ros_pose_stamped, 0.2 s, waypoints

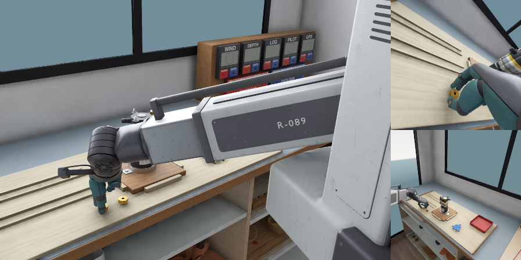R 454 463 30, 1 -1 -100, 100 -4 1, 22, tips 15 29 122, 23 63 122, 6 68 122, -8 29 65, -17 31 57. Base. Camera -399 533 572, 87 -31 -38, -32 -95 3
pose: {position: {x: 0.4540, y: 0.4626, z: 0.0303}, orientation: {x: 0.721, y: 0.693, z: 0.001, w: 0.006}}
gripper: {position: 0.0222}
thumb: {thumb_x: 0.0147, thumb_y: 0.0286, thumb_z: 0.1216}
index: {index_x: 0.0235, index_y: 0.0633, index_z: 0.1224}
middle: {middle_x: 0.0059, middle_y: 0.0682, middle_z: 0.1224}
ring: {ring_x: -0.0076, ring_y: 0.0292, ring_z: 0.0650}
little: {little_x: -0.0170, little_y: 0.0310, little_z: 0.0567}
base: {forward: 0.0000, left: 0.0000, turn_left: 0.000}

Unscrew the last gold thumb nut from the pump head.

pose: {position: {x: 0.4552, y: 0.4623, z: 0.0517}, orientation: {x: 0.733, y: 0.680, z: 0.002, w: 0.004}}
gripper: {position: 0.0306}
thumb: {thumb_x: 0.0147, thumb_y: 0.0244, thumb_z: 0.1216}
index: {index_x: 0.0235, index_y: 0.0682, index_z: 0.1224}
middle: {middle_x: 0.0059, middle_y: 0.0709, middle_z: 0.1220}
ring: {ring_x: -0.0081, ring_y: 0.0291, ring_z: 0.0732}
little: {little_x: -0.0175, little_y: 0.0314, little_z: 0.0644}
base: {forward: 0.0000, left: -0.0002, turn_left: 0.000}
